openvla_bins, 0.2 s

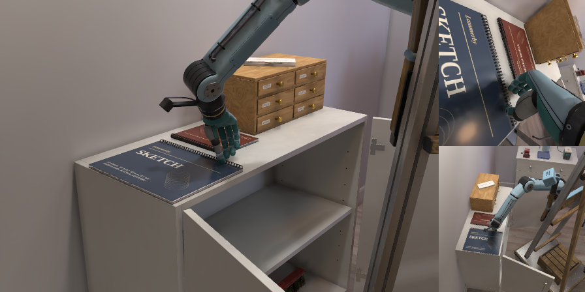R 5 27 1231, 22 95 23, 8 -25 97, 36, tips 13 21 124, 21 71 125, 4 72 125, -12 73 122, -28 75 109. Camera 1270, 0 -94 -35

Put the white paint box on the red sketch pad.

127 128 128 129 107 121 92 128 128 128 128 128 128 128 128 128 128 128 128 128 128 128
